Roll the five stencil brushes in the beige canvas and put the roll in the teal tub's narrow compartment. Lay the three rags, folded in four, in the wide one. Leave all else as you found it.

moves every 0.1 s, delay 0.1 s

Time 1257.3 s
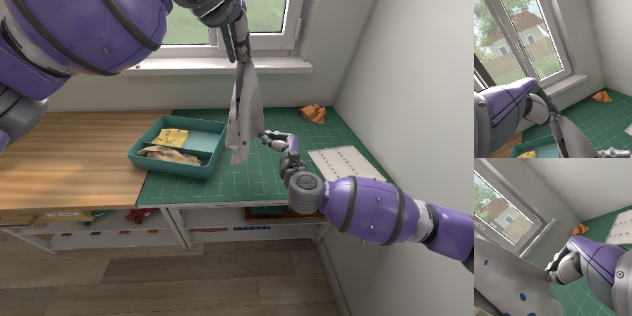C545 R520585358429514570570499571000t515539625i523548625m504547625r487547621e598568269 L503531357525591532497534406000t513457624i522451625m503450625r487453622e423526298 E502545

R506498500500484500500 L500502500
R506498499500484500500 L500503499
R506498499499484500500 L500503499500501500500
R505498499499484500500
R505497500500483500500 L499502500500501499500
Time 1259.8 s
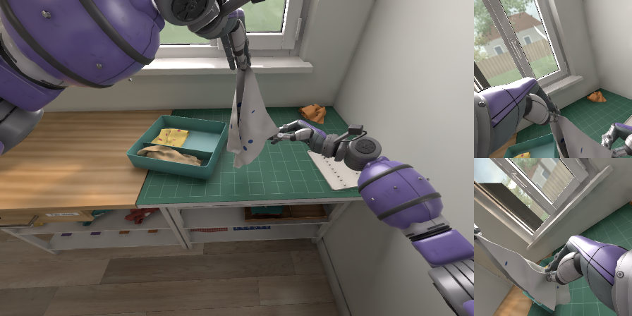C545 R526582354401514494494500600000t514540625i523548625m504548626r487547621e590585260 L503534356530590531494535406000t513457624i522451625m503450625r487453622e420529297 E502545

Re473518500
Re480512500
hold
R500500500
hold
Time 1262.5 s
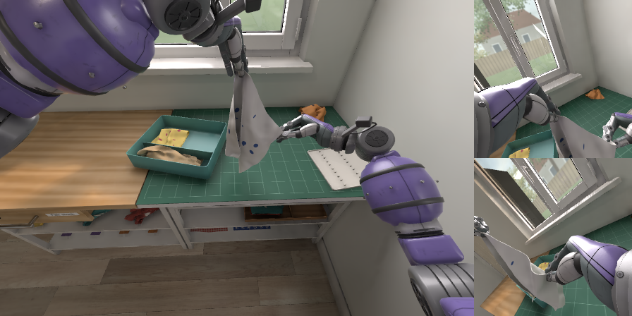C545 R529579352405531492490495599000t514540625i523548625m504548626r487547621e585588261 L501537353531591529493532406000t513457624i522451625m503450625r487453622e417531296 E502545

R508490493505497487500 L496508493
R508490493505497487500 L495508493498500500500
R507489494505497487500 L495508493498500500500
R506490493505497487500 L496509493498501499500
R507490492505498487500 L495510492498501499500
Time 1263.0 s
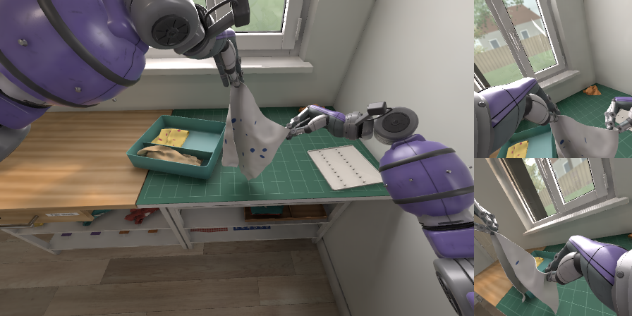C545 R533574349415552491483489598000t514540625i523548625m504548626r487547621e592582262 L499541349532591526493530405000t513457624i522451625m503450625r487453622e413533294 E502545

R507489489504499487500 L494510488497501500500
R507488485503500487500 L494511485497501500500
R507488482503502487500 L494513481496501500500e489503493
R507489480503503487500 L493514479496501499500e487503491
R507489479502503487500 L492515478496501499500
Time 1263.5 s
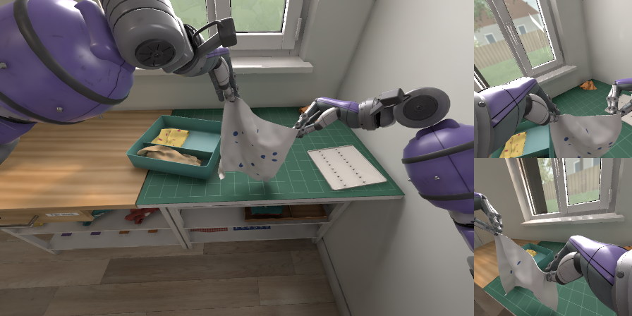C545 R537569342430571495480486597000t514540625i523548625m504548626r487547621e600575260 L496547343533592521492525404000t513456624i522451625m503450626r487453622e409536291 E502545

R507489479502503487500 L492516478496501500500
R507488480502503487500 L493515479496501500500
R508488479503503486500 L493515478496501500500
R507488479503502486500 L493515478496501500500
R506489480502502487500 L493514479496501500500
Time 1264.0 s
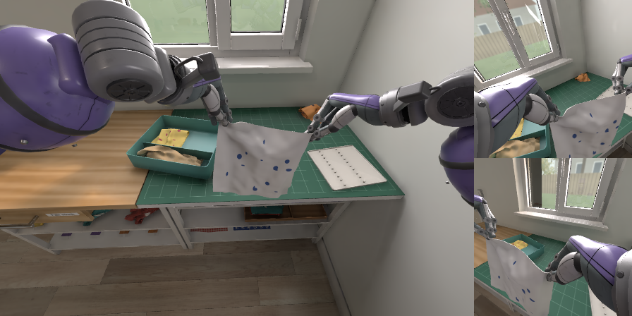C545 R542564332449586503482486597000t514540625i523548625m504548626r487547621e608568255 L492555331535593515490519402000t513456624i522451625m503450626r487453622e402540286 E502545

R505491484501502490500 L494512483496501500500
R504494489501502492500 L496508488497501499500
R502497495 L498504494
R501499498
hold
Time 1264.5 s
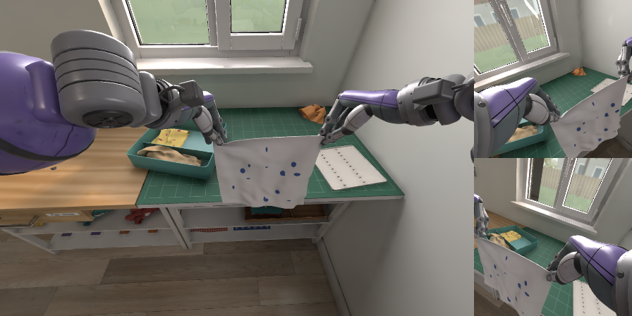C545 R545560325464593507484486598000t514540625i523548625m504548625r487547621e612562254 L490560323536593509489514402000t513456624i522451625m503450626r487453622e398542282 E502545

hold
hold
hold
hold
hold
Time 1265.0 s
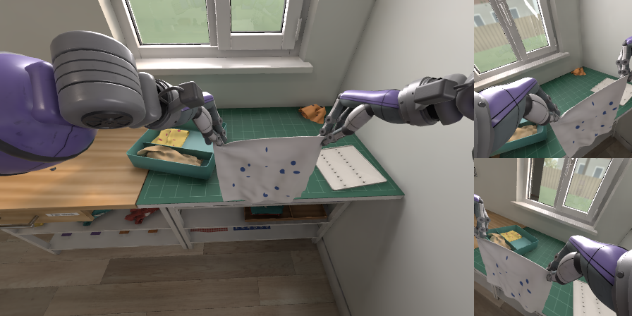C545 R545560325464593507483486598000t514540625i523548625m504548625r487547621e612562254 L490560323536593509489514402000t513456624i522451625m503450626r487453622e398542282 E502545

hold
hold
hold
hold
hold
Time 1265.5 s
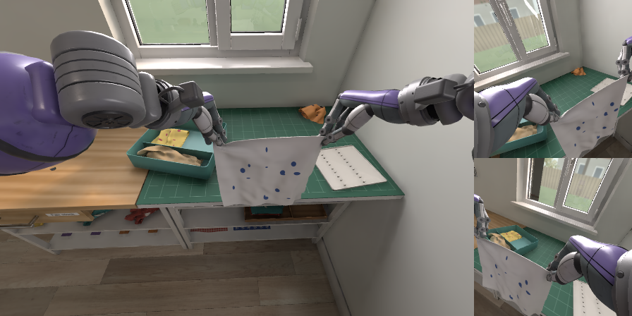C545 R545560325464593507483486598000t514540625i523548625m504548625r487547621e612562254 L490560323536593509489514402000t513456624i522451625m503450626r487453622e398542282 E502545

hold
hold
hold
hold
hold
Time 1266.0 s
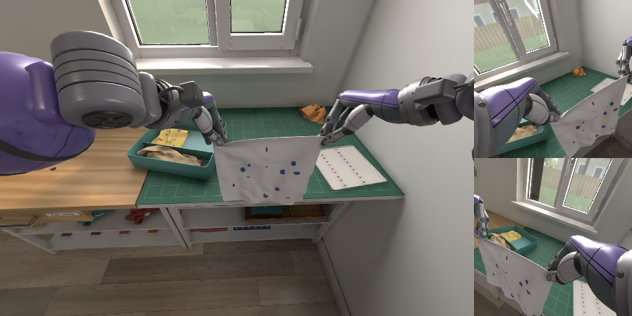C545 R545560325464593507483486598000t514540625i523548625m504548625r487547621e612562254 L490560323536593509489514402000t513456624i522451625m503450626r487453622e398542282 E502545

hold
hold
hold
hold
hold
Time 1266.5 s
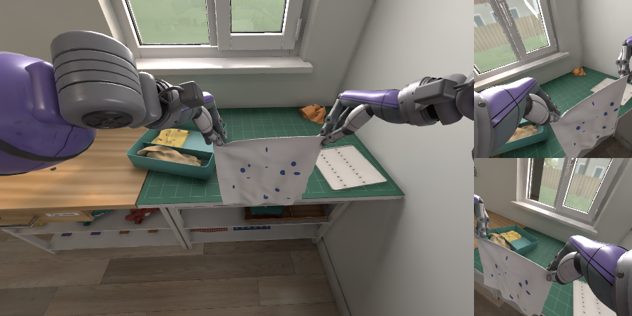C545 R545560325464593507483486598000t514540625i523548625m504548625r487547621e612562254 L490560323536593509489514402000t513456624i522451625m503450626r487453622e398542282 E502545

hold
hold
hold
hold
hold
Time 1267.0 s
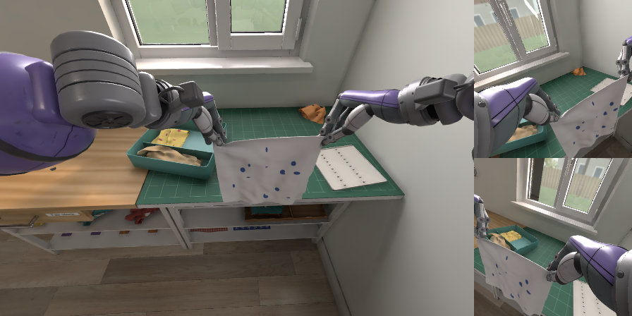C545 R545560325464593507483486598000t514540625i523548625m504548625r487547621e612562254 L490560323536593509489514402000t513456624i522451625m503450626r487453622e398542282 E502545

hold
hold
hold
hold
hold
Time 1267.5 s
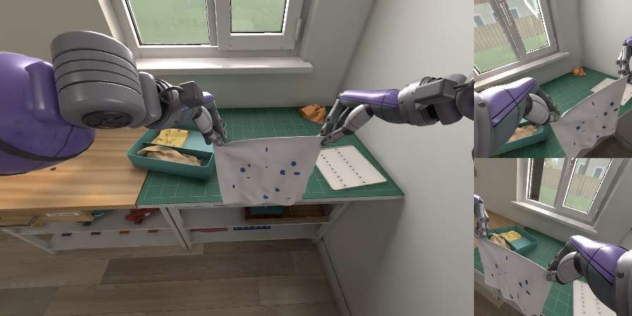C545 R545560325464593507483486598000t514540625i523548625m504548625r487547621e612562254 L490560323536593509489514402000t513456624i522451625m503450626r487453622e398542282 E502545

hold
R500504499500500499500 L501504499500500501500
R501509498499500498500 L502510498499500502500
R502516497498500498500 L503516497498500502500
R503520496498501498500 L504520496498500502500e503505502
R504522496 L505522496
R505523497501500499500 L506523497501500501500
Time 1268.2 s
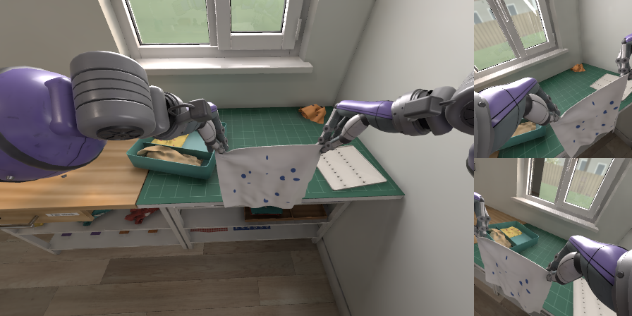C545 R546566323466594505483488598000t514540625i523548625m504548625r487547621e612563252 L491566322533594507489512401000t513456624i522451625m503450626r487453622e399544283 E502545

R507524499 L507524499502500500500
R508524500503500501500 L508525499502500499500
R508525500503500501500 L508525500503500499500
R508524500503500501500 L507524501503500499500
R507524503504500501500 L506524503504500499500
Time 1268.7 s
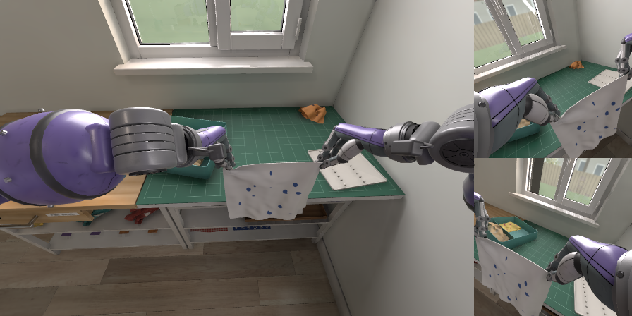C545 R549578323466594508483485597000t514540625i523548625m504548625r487547621e615566241 L494578321533594510489515402000t513456624i522451625m503450626r487453622e401551282 E502545

R505523506505500502500 L505523506505500499500e501514495
R504523509505500502500 L503523509505500499500e500512494
R503523511505500502500 L502522511505500498500e500513493
R502522512505500501500 L501522512505500498500e500514493
R501520513505500501500 L501520513505500498500e500512494
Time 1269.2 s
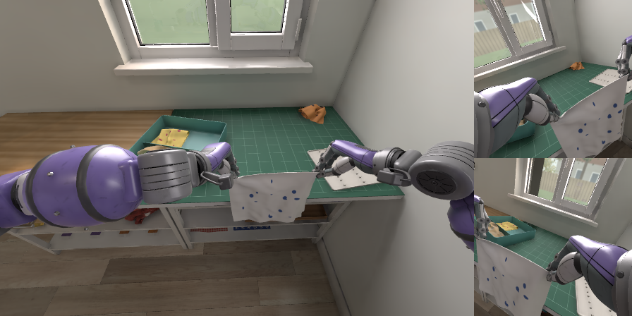C545 R552591327463592516484477596000t514540625i523548625m504548625r487547621e614570235 L497591325535592518489523403000t513456624i522451625m503450626r487453622e402559280 E502545

R501517515504500502500 L500516515505500499500
R500515518504500502500 L500514518504500499500
R500512520504500501500 L500512519504500499500
R500510520504500501500 L499511520504500498500
R500509520504500502500 L499510521504500498500
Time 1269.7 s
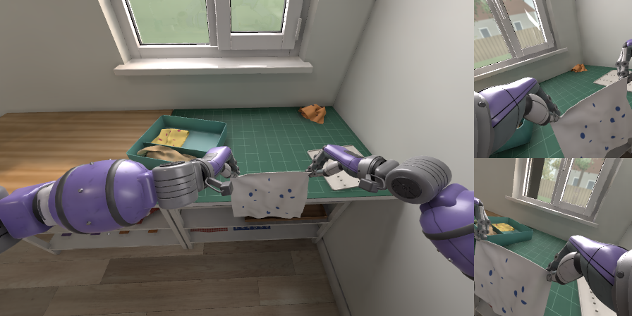C545 R552599335461589523484469594000t514540625i523548625m504547625r487547621e609577236 L497599333538589525489531405000t513456624i522451625m503450626r487453622e403564278 E502545

R500510520504500502500 L499510521504500498500
R500510521504500501500 L499509521504501499500
R500510521504500501500 L499510520504501499500e504503501
R499509521504499501500 L499510520504500498500e505504502
R499509520504499502500 L499509520504500498500e506505501
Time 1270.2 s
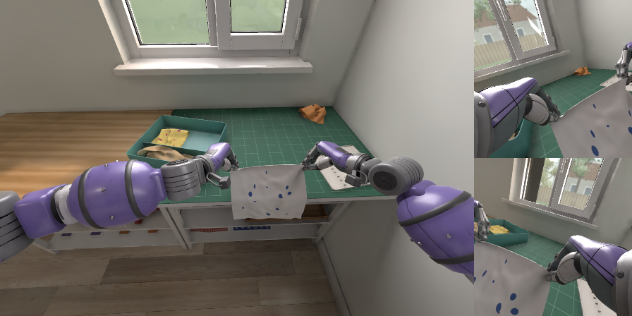C545 R552604346458586528485463591000t514540625i523548625m504547625r487547621e604581242 L497604345540586530489537408000t513456624i522451625m503450626r487453622e405567278 E502545

R500508520503500501500 L499508520503500499500e506505502
R500507520 L499506521503500500500e507503504
R500506519502501500500 L499506520502500500500e508502505
R500506520 L499505520502500500500e508502505
R500506520502500500500 L500505519502500500500e509502505
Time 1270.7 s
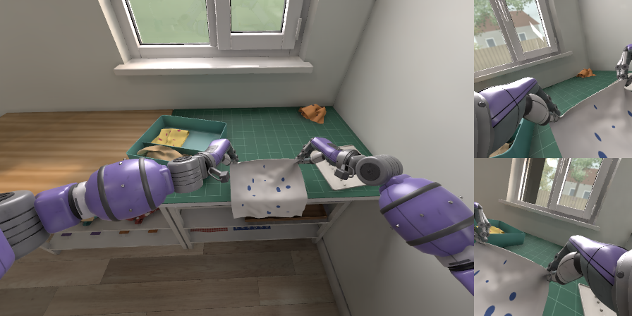C545 R551608357457584532485458589000t514540625i523548625m504547625r487547621e599583249 L496608355541584534490542410000t513456624i522451625m503450625r487453622e408569279 E502545

R500506520502500500500 L499506520502499500500e509502505
R499505520502500500500 L499505521502499499500
R500506520502500500500 L499506520502500499500
R499505520502500501500 L499505520502500500500
R500506519 L499506519502500500500
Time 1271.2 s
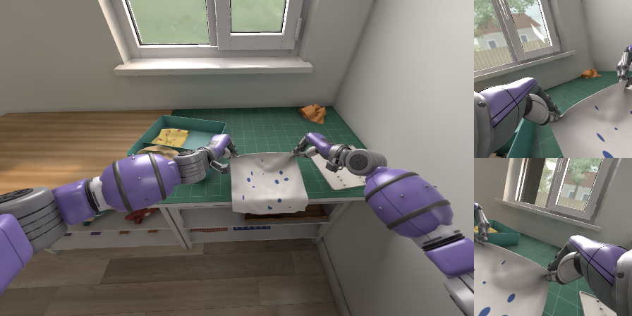C545 R551611367456583535485455588000t514540625i523548625m504547625r487547621e594583258 L496611366542583537490545411000t513456624i522451625m503451625r487453622e413570282 E502545

R500505516501501500500 L500505516502500500500
R500503511 L500503511
R500501506501500500500 L500501506
hold
hold
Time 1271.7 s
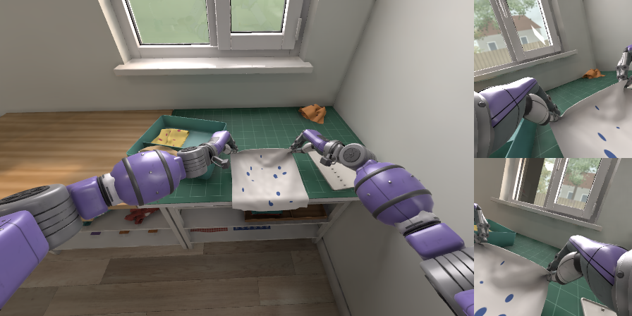C545 R551613374456582536485453587000t514540625i523548625m504547625r487547621e589583264 L496613373542582539490547412000t513456624i522451625m503450625r487453622e417571284 E502545

hold
hold
hold
hold
hold
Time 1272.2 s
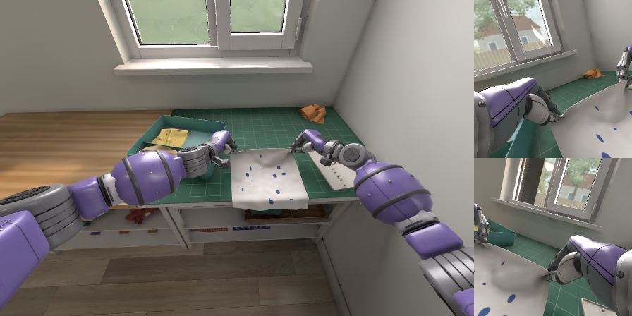C545 R551613375456582536485453587000t514540625i523548625m504547625r487547621e589583264 L496613373542582539490547412000t513456624i522451625m503450626r487453622e417571284 E502545

hold
hold
hold
hold
hold
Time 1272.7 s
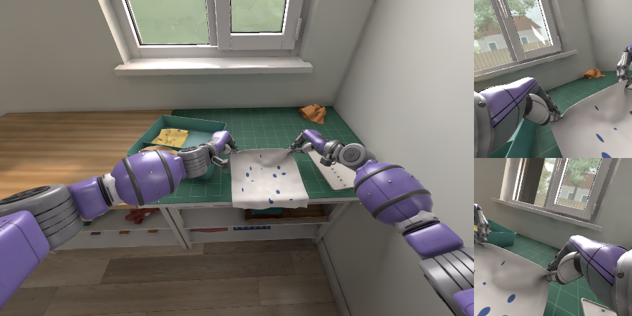C545 R551613375456582536485453587000t514540625i523548625m504547625r487547621e589583264 L496613373542582539490547412000t513456624i522451625m503450626r487453622e417571284 E502545

hold
hold
hold
hold
hold
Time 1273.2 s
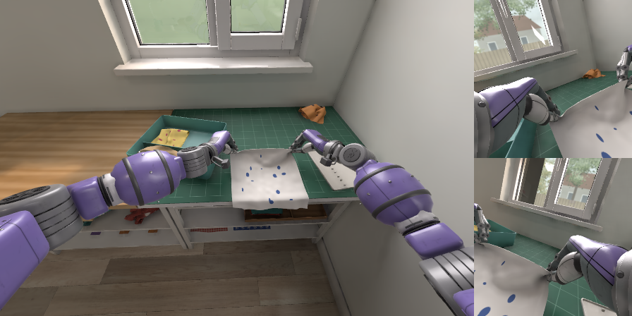C545 R551613375456582536485453587000t514540625i523548625m504547625r487547621e589583264 L496613373542582539490547412000t513456624i522451625m503450626r487453622e417571284 E502545

hold
hold
hold
hold
hold
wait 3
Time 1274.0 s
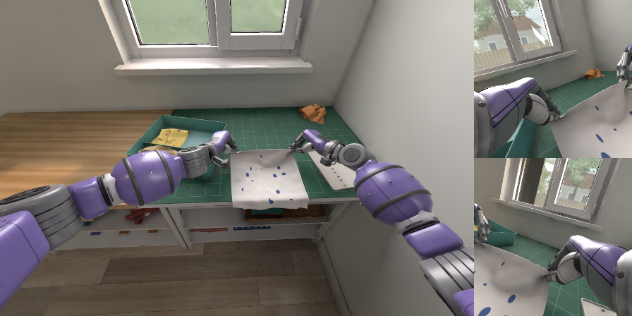C545 R551613375456582536485453587000t514540625i523548625m504547625r487547621e589583264 L496613373542582539490547412000t513456624i522451625m503450626r487453622e417571284 E502545

hold
hold
Lt506467483
hold
hold
hold
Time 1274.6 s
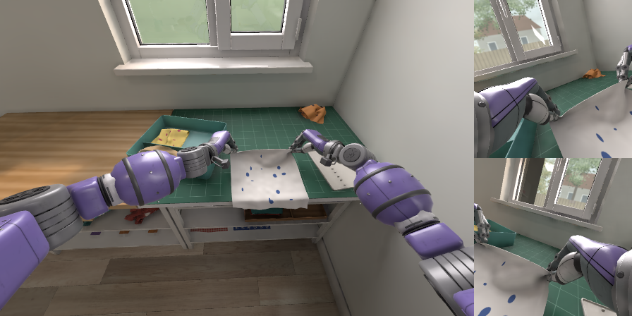C545 R551613375456582536485453587000t514540625i523548625m504547625r487547621e589583264 L496613373542582539490547412000t513455624i522450626m502449626r487453622e417571284 E502545

hold
hold
hold
hold
hold
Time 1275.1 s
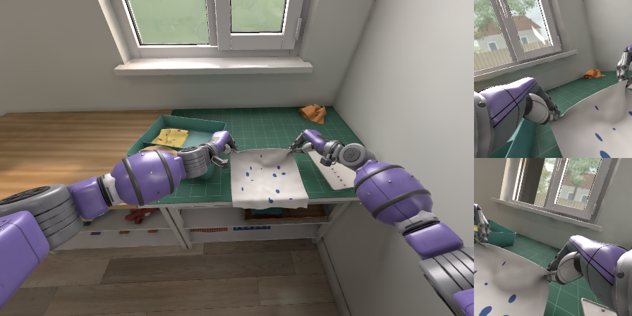C545 R551613375456582536485453587000t514540625i523548625m504547625r487547621e589583264 L496613373542582539490547412000t513454624i522450626m502449626r487453622e417571284 E502545

hold
hold
hold
hold
hold
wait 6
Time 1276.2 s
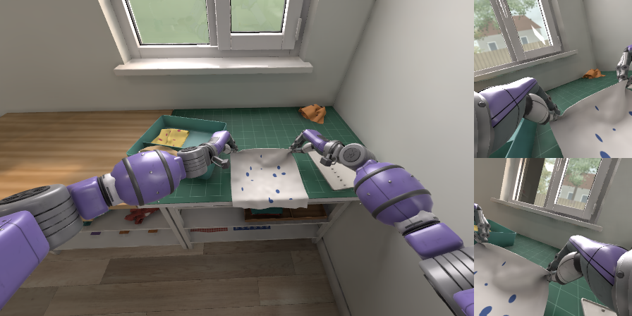C545 R551613375456582536485453587000t514540625i523548625m504547625r487547621e589583264 L496613373542582539490547412000t513454624i522450626m502449627r487453622e417571284 E502545

hold
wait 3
R500500501 L500500501
R500500503 L500500502
R500500506 L500500503
R500500508 L500500504
